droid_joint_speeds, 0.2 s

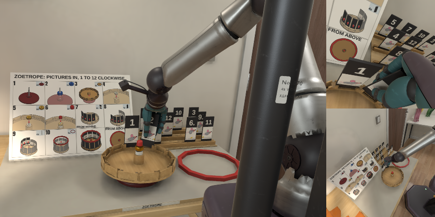R joints -14 34 32 103 -79 38 105, 521 297 121, 4 10 -99, 100 -8 3, 0, tips 15 37 124, 21 53 126, 5 52 125, -13 49 122, -27 49 110. Torso joints 667. Base. Camera -407 314 460, 96 -7 -26, -5 -100 8

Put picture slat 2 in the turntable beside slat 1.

[-0.12, 0.10, -0.02, -0.09, 0.01, 0.18, -0.09, 1.00, 0.000, 0.000, 0.000, 0.000, 0.000, 0.000, 0.000, 0.000, 0.000, 0.000, 0.000, 0.000, 0.000, 0.000, 0.000, 0.000, 0.000, 0.000, 0.00]
